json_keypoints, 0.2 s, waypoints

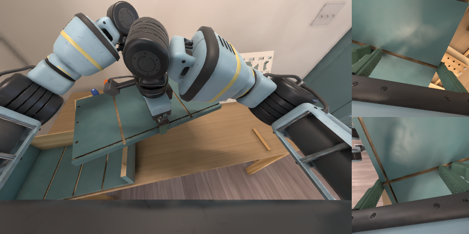R 428 63 282, 17 9 -98, 88 43 19, 110. L 559 129 284, -18 -8 -98, 88 44 -19, 110. Base. Head 0 50. Camera 184 -1 563, 64 0 -77, 0 -100 0
{"right": {"points": [407.8, 52.5, 399.5, 370.9, 35.2, 269.2, 485.6, 91.1, 294.3]}, "left": {"points": [580.0, 137.8, 401.9, 615.8, 157.0, 271.6, 501.6, 100.3, 296.7]}, "base": [0.0, 0.0, 0.000], "head": [0.000, 0.873]}

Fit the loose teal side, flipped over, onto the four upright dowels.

{"right": {"points": [414.0, 53.4, 402.0, 385.1, 41.7, 269.4, 498.0, 94.3, 302.9]}, "left": {"points": [573.2, 130.7, 401.9, 602.3, 144.9, 269.3, 488.5, 91.4, 302.4]}, "base": [0.4, 16.8, 0.112]}
